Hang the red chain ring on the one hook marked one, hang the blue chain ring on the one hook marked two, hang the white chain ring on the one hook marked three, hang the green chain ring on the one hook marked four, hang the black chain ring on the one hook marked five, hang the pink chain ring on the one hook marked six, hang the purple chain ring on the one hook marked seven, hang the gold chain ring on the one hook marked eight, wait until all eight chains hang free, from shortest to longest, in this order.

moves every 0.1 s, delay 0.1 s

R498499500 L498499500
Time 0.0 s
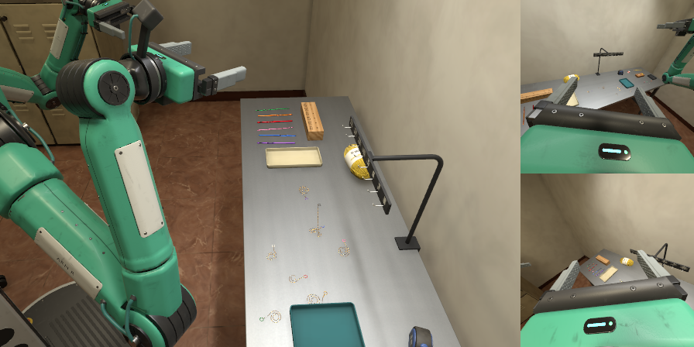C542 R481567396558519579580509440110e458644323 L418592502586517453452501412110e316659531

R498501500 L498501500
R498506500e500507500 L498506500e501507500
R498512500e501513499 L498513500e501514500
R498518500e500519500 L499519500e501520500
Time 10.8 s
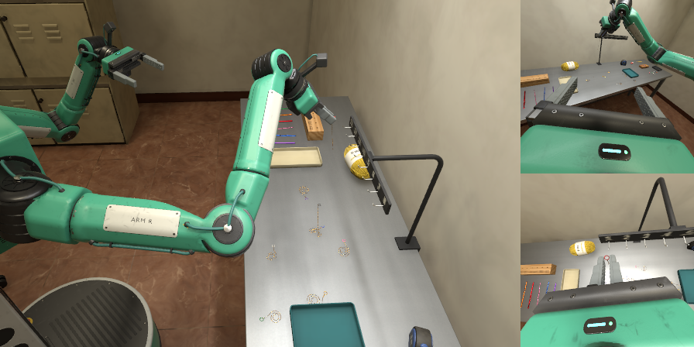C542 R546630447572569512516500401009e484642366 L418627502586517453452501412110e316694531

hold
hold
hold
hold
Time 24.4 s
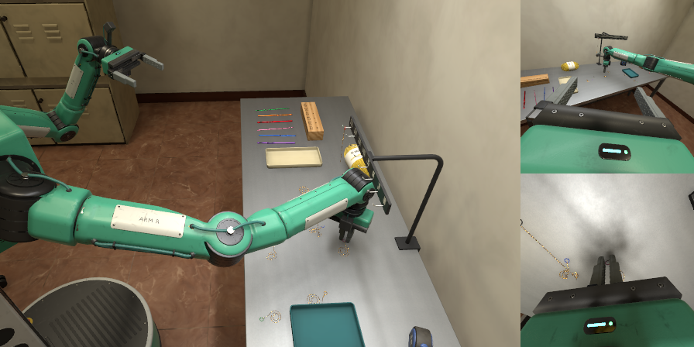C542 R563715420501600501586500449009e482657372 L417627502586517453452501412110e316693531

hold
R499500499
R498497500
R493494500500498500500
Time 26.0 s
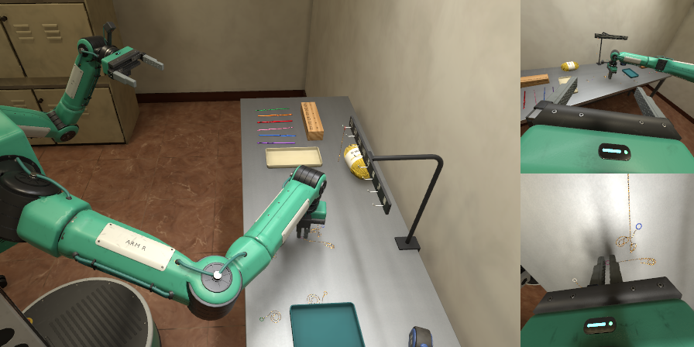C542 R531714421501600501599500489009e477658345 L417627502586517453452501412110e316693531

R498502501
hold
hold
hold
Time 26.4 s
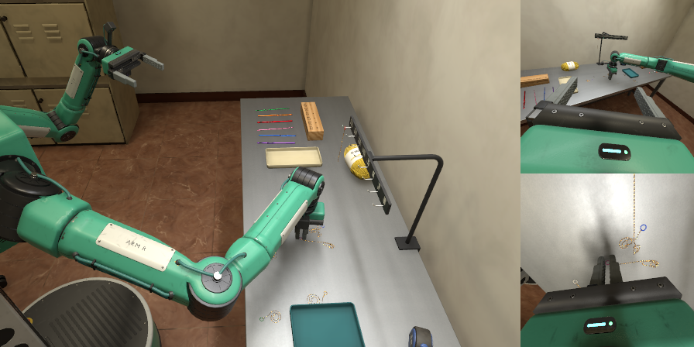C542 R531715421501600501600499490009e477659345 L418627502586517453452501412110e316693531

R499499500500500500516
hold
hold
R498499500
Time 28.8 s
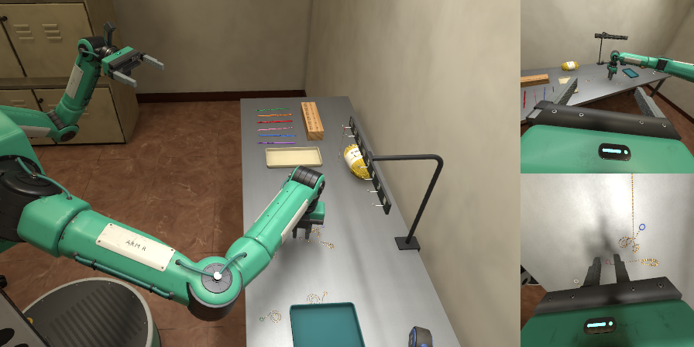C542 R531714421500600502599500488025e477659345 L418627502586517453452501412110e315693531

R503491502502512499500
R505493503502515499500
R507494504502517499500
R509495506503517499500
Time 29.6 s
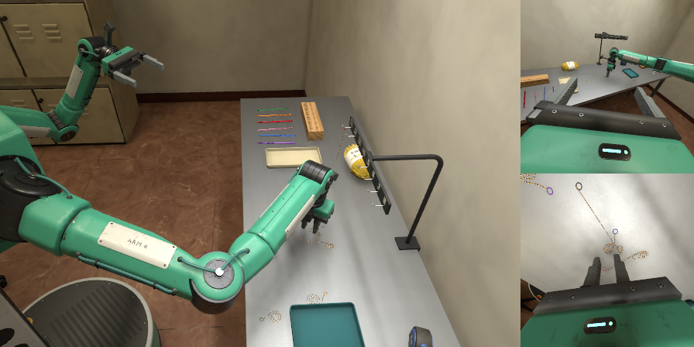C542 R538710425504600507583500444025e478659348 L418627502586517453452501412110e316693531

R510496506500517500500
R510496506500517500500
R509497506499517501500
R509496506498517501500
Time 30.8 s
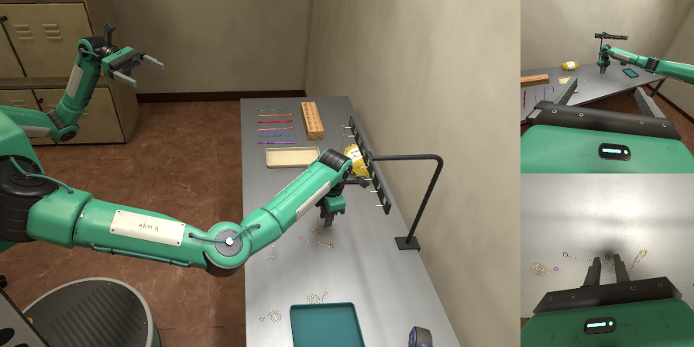C542 R550710432501600500523500403025e481660368 L418627502586517453452501412110e315693531

hold
hold
hold
hold
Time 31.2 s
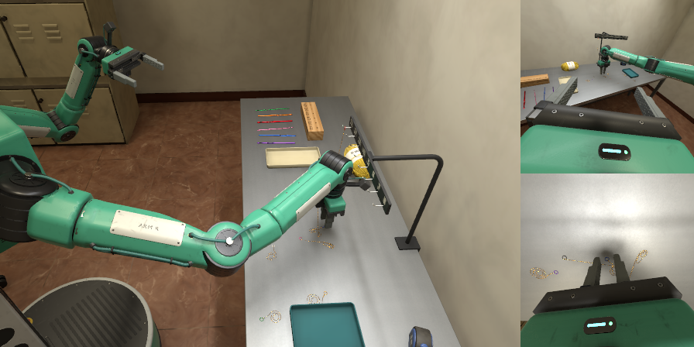C542 R550711432501600500521500402025e481660369 L417627502586517453452501412110e315693531

hold
hold
R498501501500501500493
R498505501
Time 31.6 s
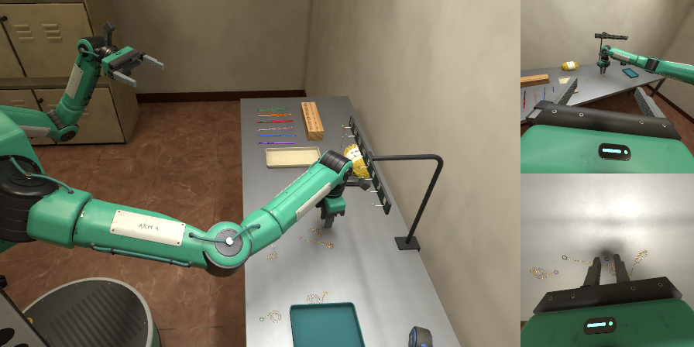C542 R550711432501600500521500402023e481660369 L417627502586517453452501412110e315693531

R498509501500502500500
R498510500
R498508500
R498504500
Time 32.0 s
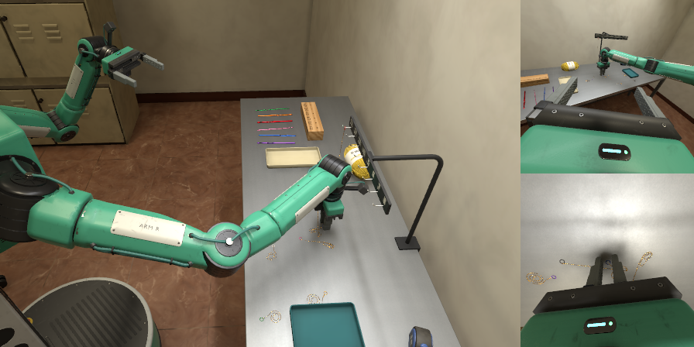C542 R550715432501600500518500402018e480662369 L418627502586517453452501412110e316693531

R498502500
hold
hold
hold
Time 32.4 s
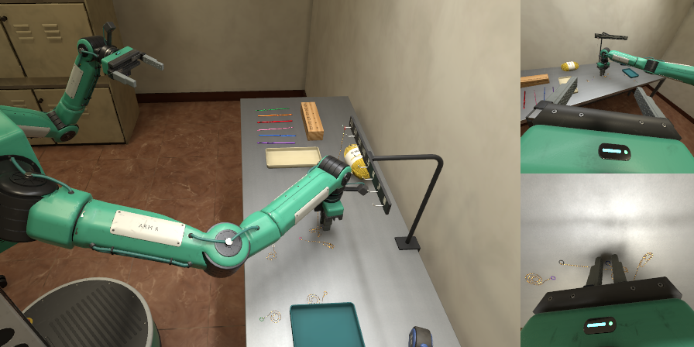C542 R550715432501600500518500402018e480662369 L417627502586517453452501412110e316693531

hold
hold
R498502500500500500497
hold
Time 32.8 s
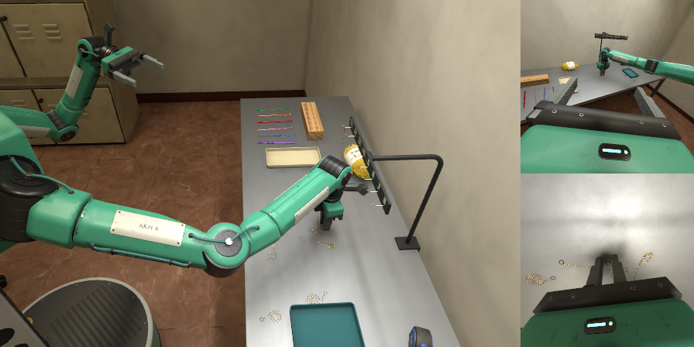C542 R550715432501600500518500402018e480662369 L417627502586517453452501412110e316693531

hold
hold
hold
R498502500500500500497
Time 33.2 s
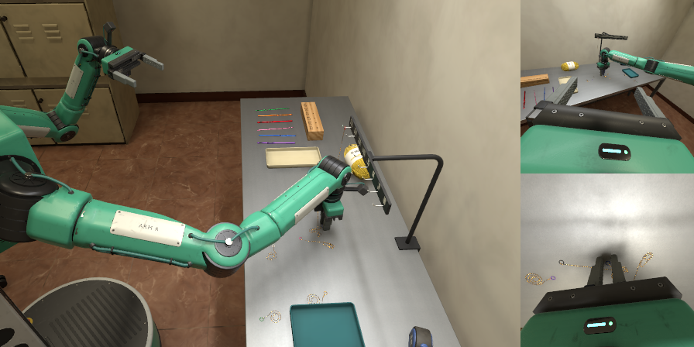C542 R550715432501600500518500402015e480662369 L417627502586517453452501412110e316693531

hold
R498502500500500500497
hold
R498502500500500500497
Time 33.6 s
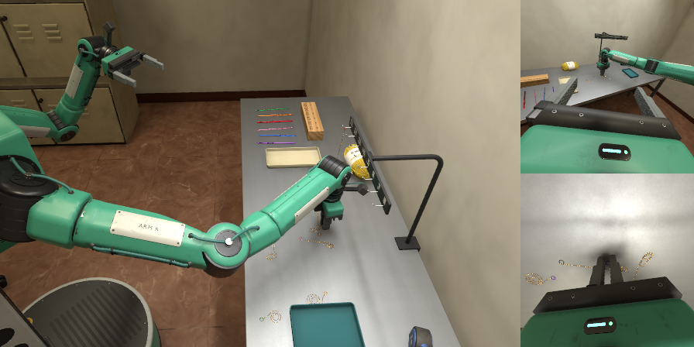C542 R550715432501600500518500402011e480662369 L417627502586517453452501412110e316693531

hold
hold
R499502499
hold
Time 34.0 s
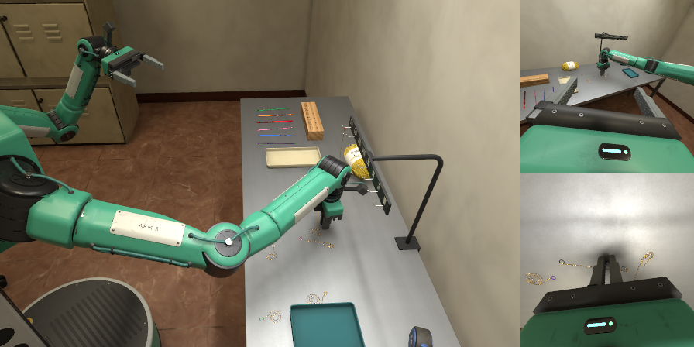C542 R550715432501600500518500402009e480662369 L417627502586517453452501412110e316693531

hold
hold
hold
hold
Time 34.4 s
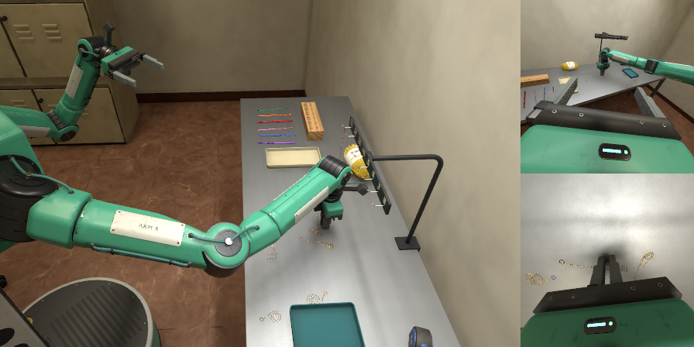C542 R550715432501600500518500402009e480662369 L417627502586517453452501412110e316693531

R498500499
R497498499500500498500
R493493499501500496500
R489486499501501495500
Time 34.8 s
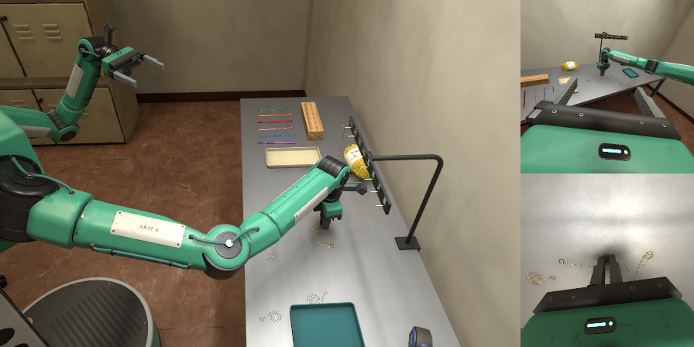C542 R549715432503600500518500402009e480662368 L418627502586517453452501412110e316693531

R485479499502501492500
R482473499502500489500
R481466498503500487500
R481461498503500485500
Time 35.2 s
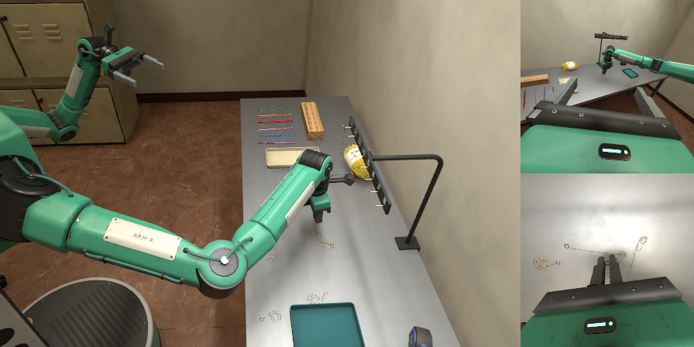C542 R543706432517599503518500402009e479661357 L417627502586517453452501412110e315693531

R485456498503500484500
R489452499503500484500
R494448501503501484500
R498448503503501486500
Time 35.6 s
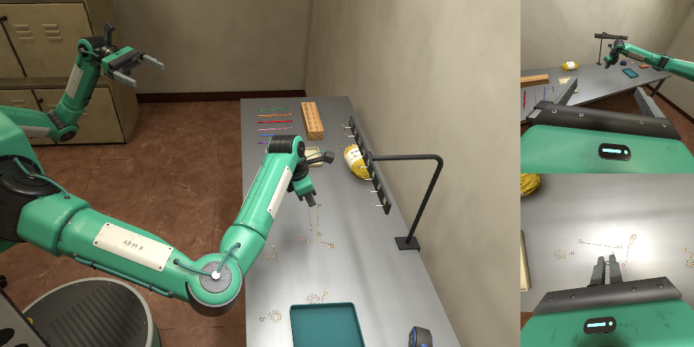C542 R537686431541591507517500402009e478655344 L417627502586517453452501412110e315693531

R500448504502500489500
R500448505501500491500
R500449506501500494500
R501450507500501496500
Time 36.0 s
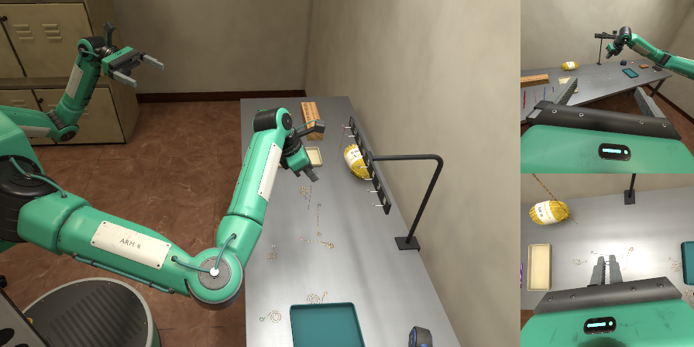C542 R537664433555583510517500401009e479650344 L418627502586517453452501412110e316693531

R502450507500501498500
R502452506
R505458505500500498500
R508465505500501496500
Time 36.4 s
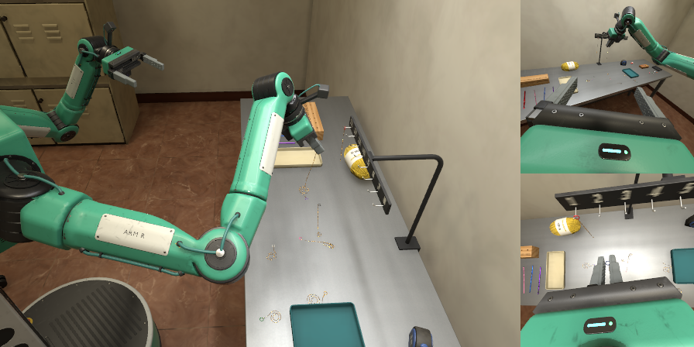C542 R539643436557582509516500401009e482645353 L418627502586517453452501412110e316693531

R512473504501501494500
R515480503501500492500
R518487501501500491500
R518493501502500491500
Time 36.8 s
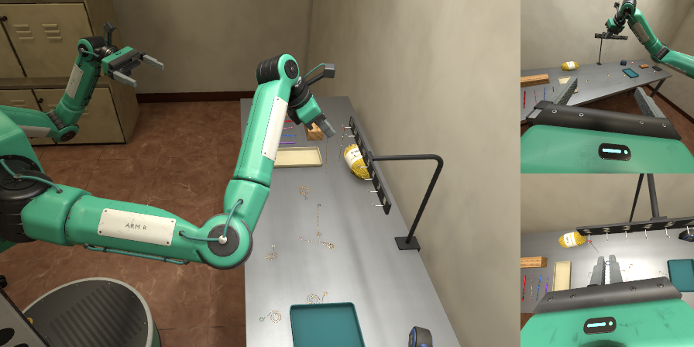C542 R545632437565576510515500401009e483641358 L417627502586517453452501412110e316693531

R515497501502500493500
R512498500501500494500
R508498500500500496500
R504498500500500498500
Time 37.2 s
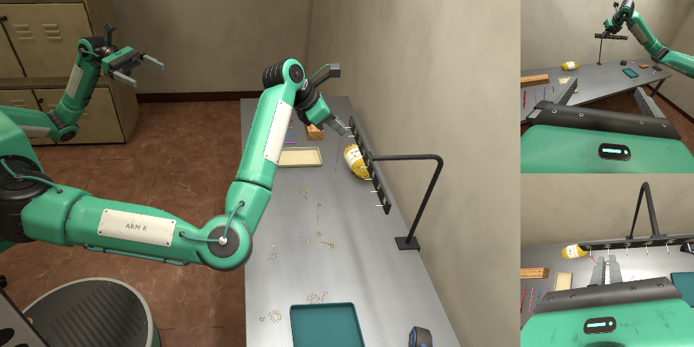C542 R552632437572569511515500401009e483641357 L418627502586517453452501412110e316693531

hold
R499499500
hold
hold
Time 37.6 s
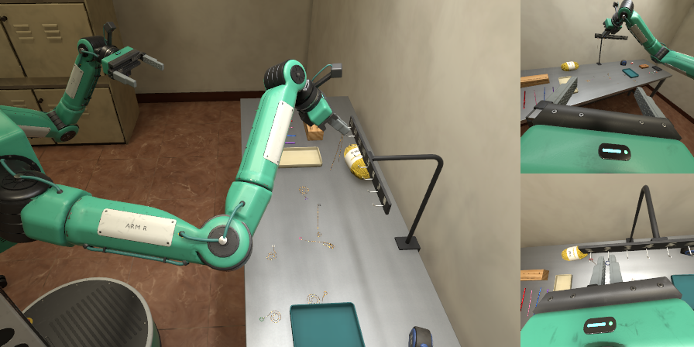C542 R553632438572568511515500401009e483641358 L417627502586517453452501412110e316693531

hold
hold
hold
hold
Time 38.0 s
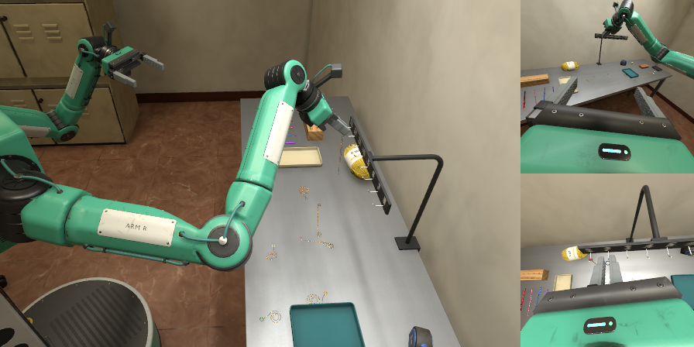C542 R553632438572568511515500401009e483641358 L418627502586517453452501412110e316693531

hold
hold
hold
hold
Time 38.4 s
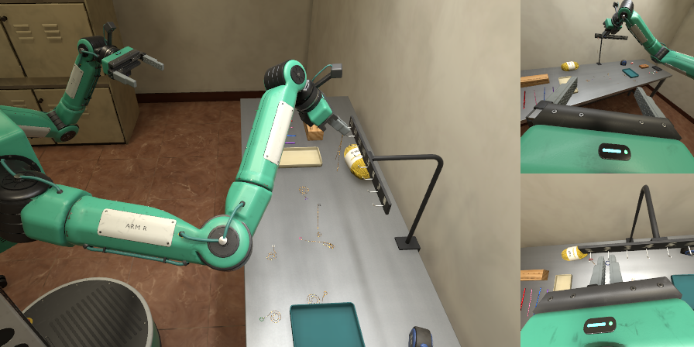C542 R553632438572568511515500401009e483641358 L418627502586517453452501412110e316693531

hold
hold
hold
hold
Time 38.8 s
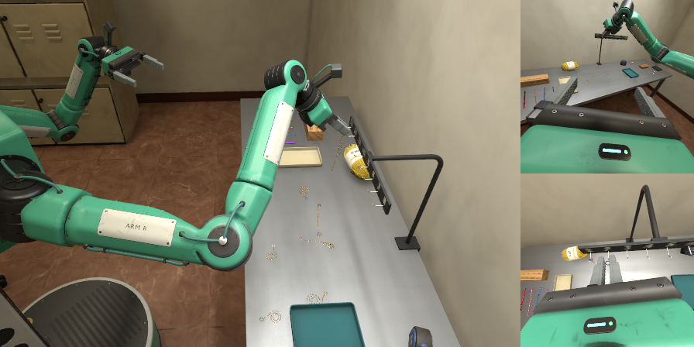C542 R553632438572568511515500401009e483641358 L418627502586517453452501412110e316693531

hold
hold
R499499500
R501501500
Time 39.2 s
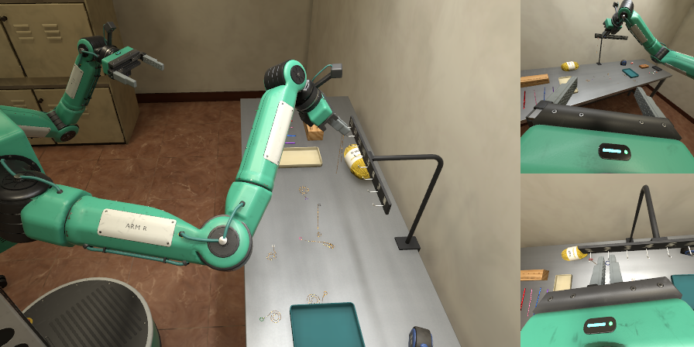C542 R553632438572568511515500401009e483641358 L418627502586517453452501412110e316693531

R503503500
R503503500
R502503501
R501503501
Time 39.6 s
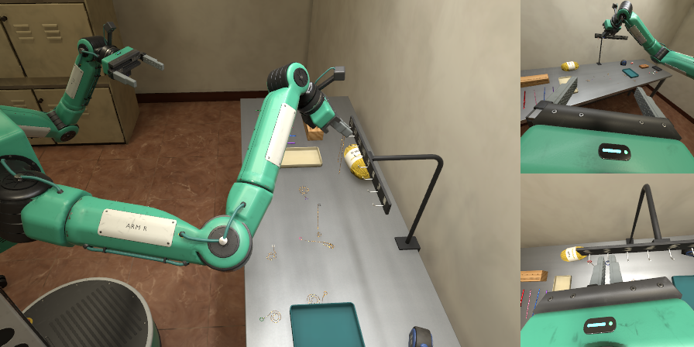C542 R555633438572568511515500401009e483642358 L418627502586517453452501412110e316693531

R501503500
R502502499
R502501499
R500500500
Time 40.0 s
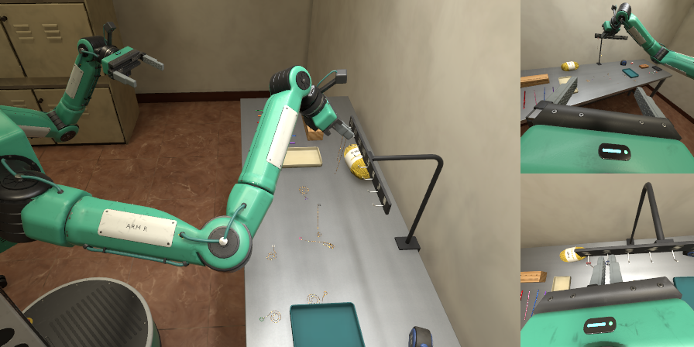C542 R557635438572568511515500401009e483642358 L417627502586517453452501412110e316693531

hold
hold
hold
hold
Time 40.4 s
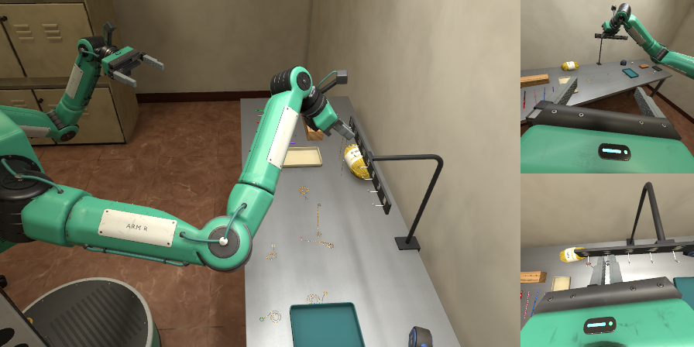C542 R557635438572568511515500401009e483642358 L417627502586517453452501412110e316693531

R499499500
hold
hold
hold
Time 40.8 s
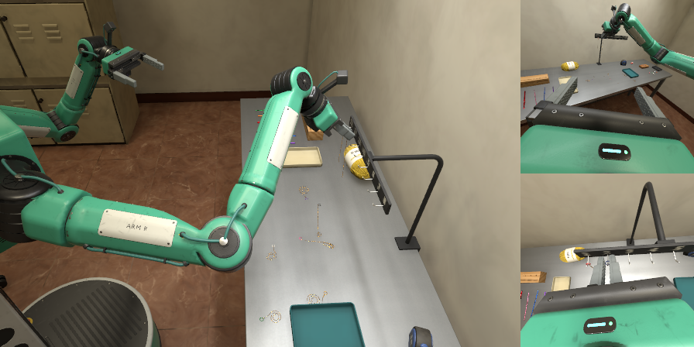C542 R557635438572568511515500401009e483642358 L418627502586517453452501412110e316693531

hold
hold
hold
hold
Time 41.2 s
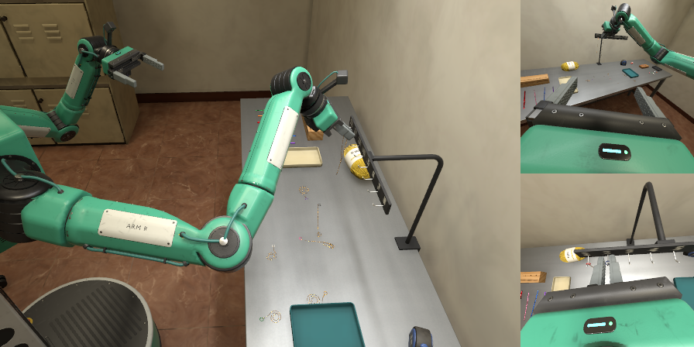C542 R557635438572568511515500401009e483642358 L417627502586517453452501412110e316693531

hold
hold
hold
hold
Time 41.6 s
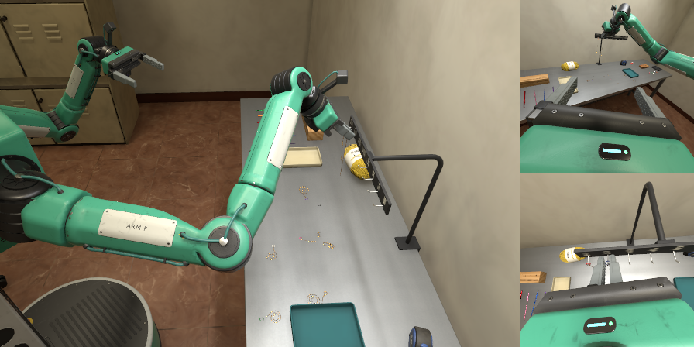C542 R557635438572568511515500401009e483642358 L417627502586517453452501412110e316693531

hold
R498498500500500499516
hold
hold
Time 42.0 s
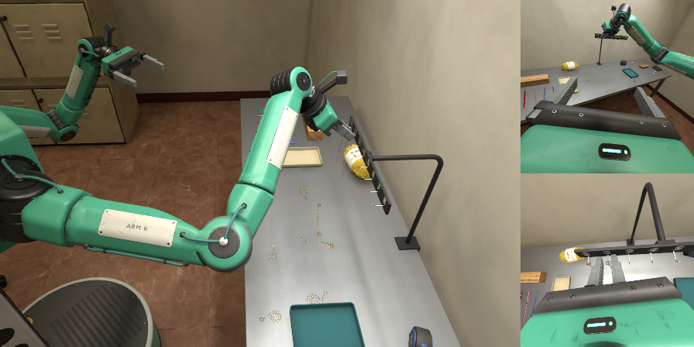C542 R557635438573568511515500401024e483642358 L418627502586517453452501412110e316693531

hold
hold
hold
hold
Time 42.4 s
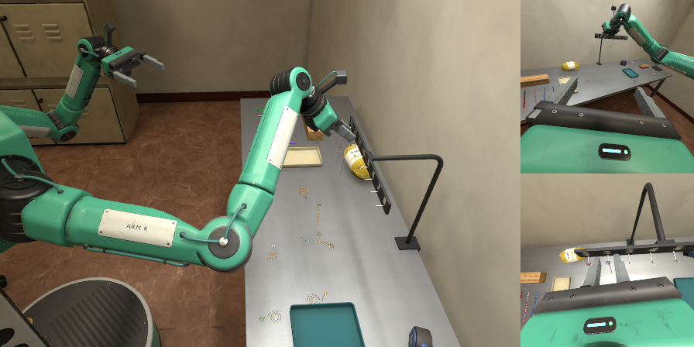C542 R557635438573568511515500401025e483643358 L418627502586517453452501412110e316693531

hold
hold
hold
hold
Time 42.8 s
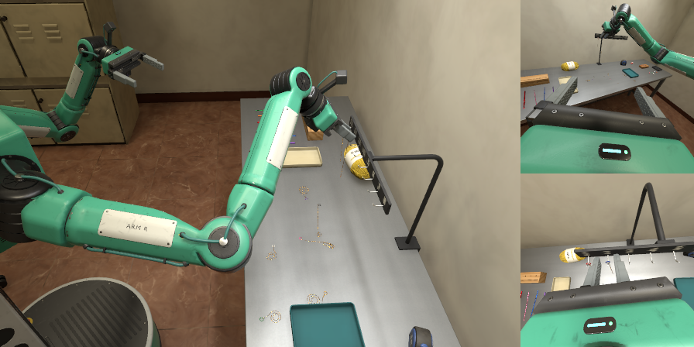C542 R557635438573568511515500401025e483643358 L417627502586517453452501412110e316693531

hold
hold
hold
hold
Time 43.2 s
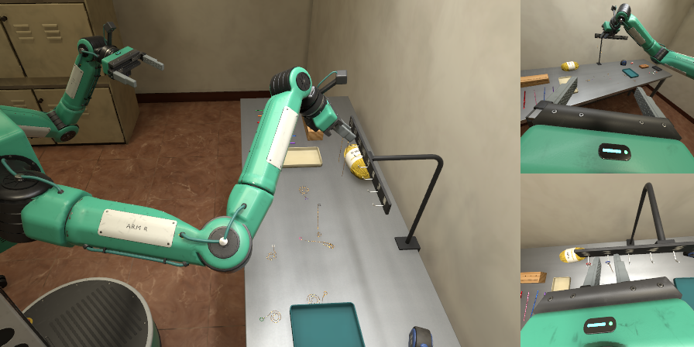C542 R557635438573568511515500401025e483643358 L417627502586517453452501412110e316693531

hold
hold
hold
R496497499
R493497499500499501500
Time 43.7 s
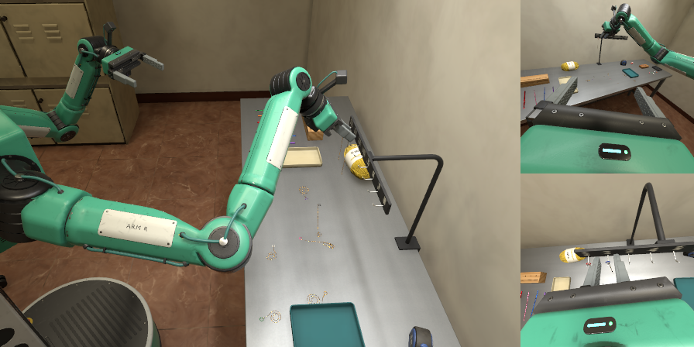C542 R557635438573568511515500401025e483643358 L417627502586517453452501412110e316693531

R489500498500497503500
R485505496499495505500
R482514494498493507500
R480523492498490509500
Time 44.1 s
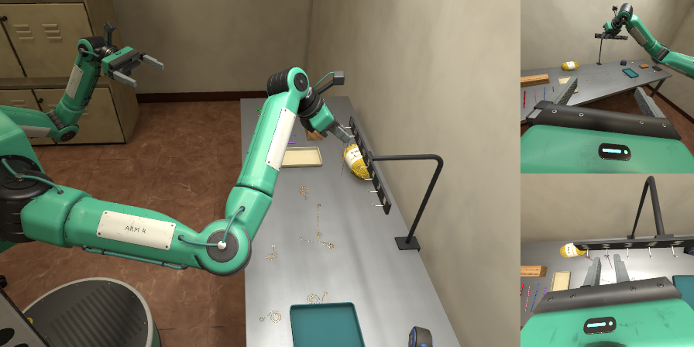C542 R553636437569571514520500402025e483643355 L417627502586517453452501412110e316693531

R479530489497488510500
R478535488497487511500
R478538488496487511500
R478538488495487511500
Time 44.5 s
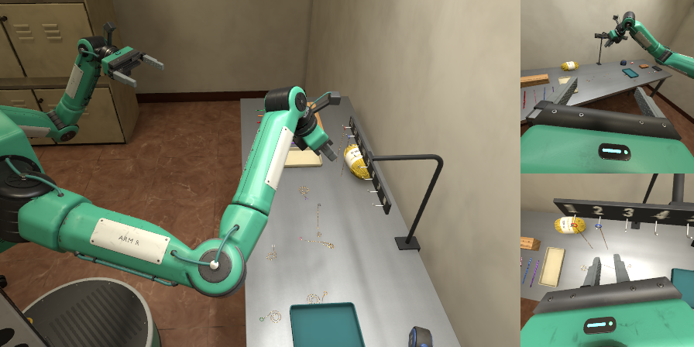C542 R544650433555581521536500407025e480645345 L417627502586517453452501412110e316693531

R477537489495487511500
R477537489494487510500
R477538488493487510500
R478538488493488510500
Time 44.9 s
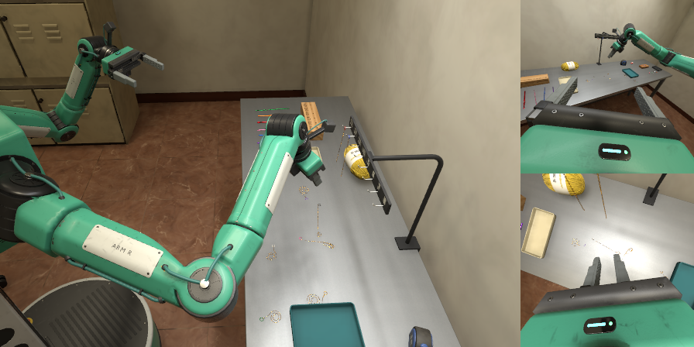C542 R535667428537590523554500416025e477647335 L417627502586517453452501412110e315693531

R478538488493488510500
R477537489493487509500
R477538488492487508500
R477538488491487508500
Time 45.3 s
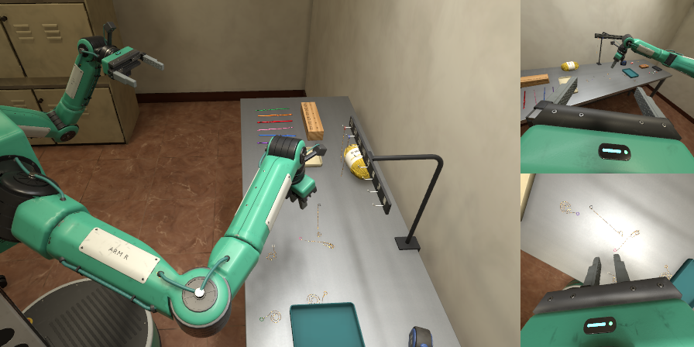C542 R526684423519596519569500428025e474648331 L418627502586517453452501412110e315693531

R477537488491487508500
R478536489491488507500
R481532490492490505500
R483527492494492504500
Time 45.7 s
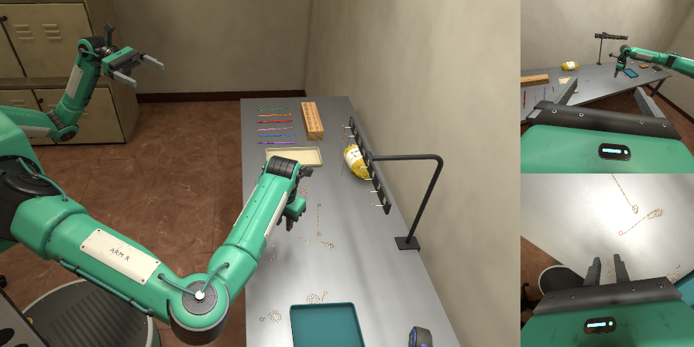C542 R516701418505600508582500442025e473651330 L418627502586517453452501412110e315693531

R488518494496495503500
R493510496498497501500
R497503498
hold
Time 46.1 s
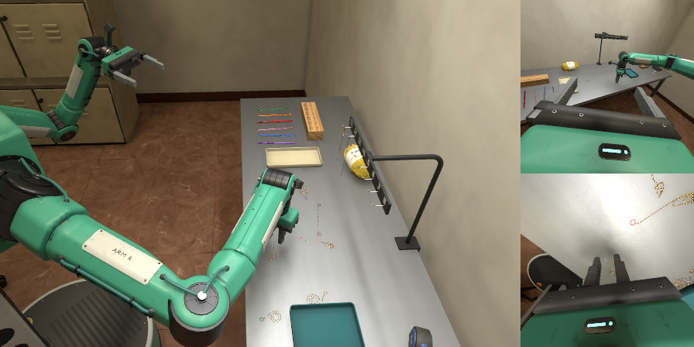C542 R512710415501600501587500450025e473652330 L418627502586517453452501412110e315693531

hold
hold
hold
R500499500
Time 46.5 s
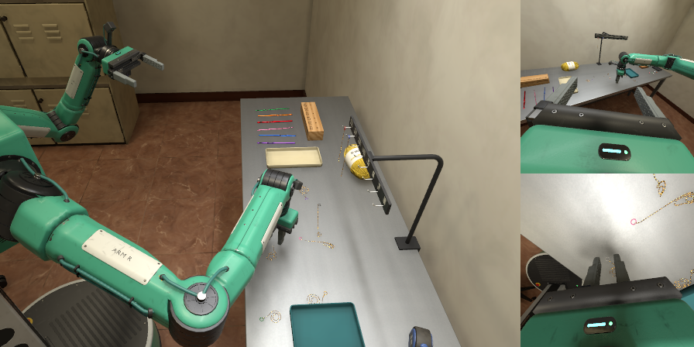C542 R511711415501600501587500450025e473652329 L417627502586517453452501412110e315693531

hold
hold
hold
R498501500500501500492
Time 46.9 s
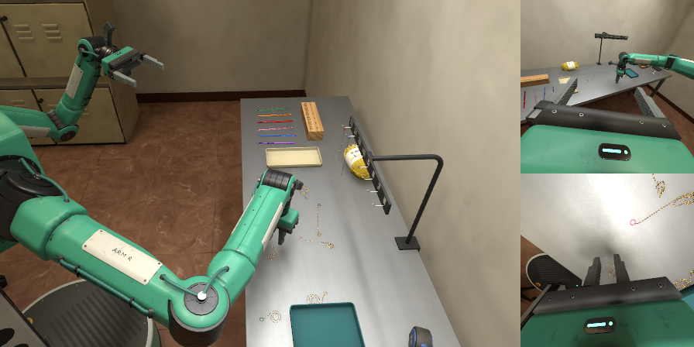C542 R512711415501600501587500450025e473653329 L418627502586517453452501412110e315693531

R498505500500503500500
R499508500500503500500
R499509500500502500500
R499508500
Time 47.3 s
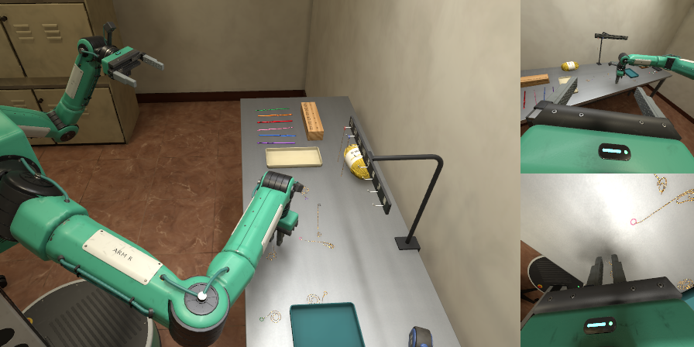C542 R512713415501600501585500448017e473653330 L417627502586517453452501412110e315693531

R499505500
hold
hold
hold
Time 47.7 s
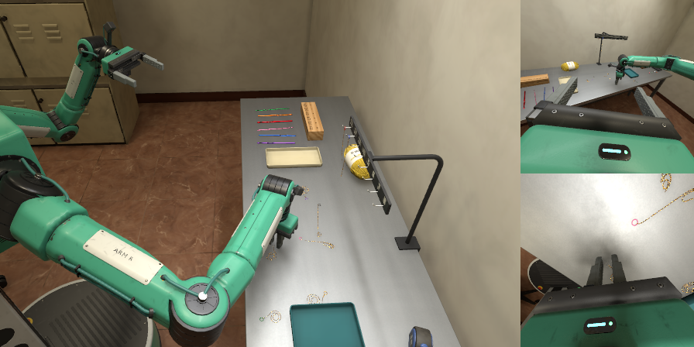C542 R512716415501600501585500447017e473654330 L417627502586517453452501412110e316693531

hold
hold
hold
hold
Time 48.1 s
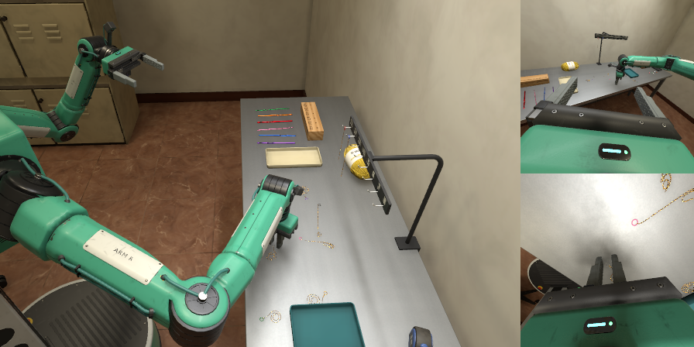C542 R512716415501600501585500447017e473654330 L417627502586517453452501412110e316693531

R498500500500500500497
hold
R498500500500500500497
hold
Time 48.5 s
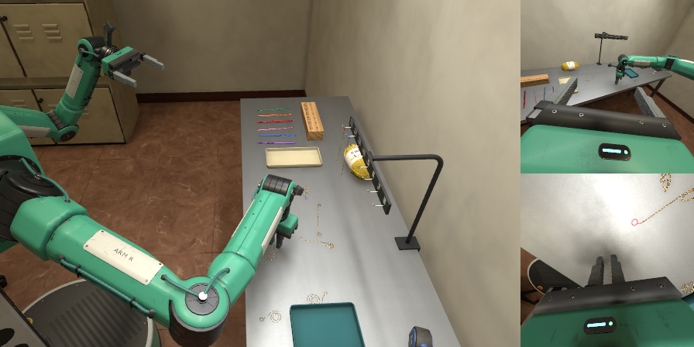C542 R512716415501600501585500447014e473654330 L418627502586517453452501412110e316693531

R498500500500500500497
hold
hold
hold
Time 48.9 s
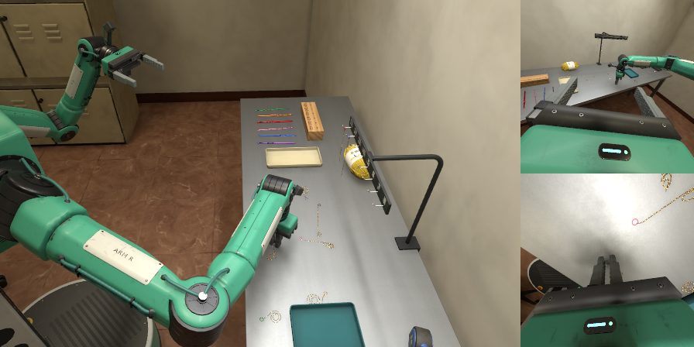C542 R512716415501600501585500447009e473654330 L417627502586517453452501412110e316693531

hold
hold
hold
R500498500
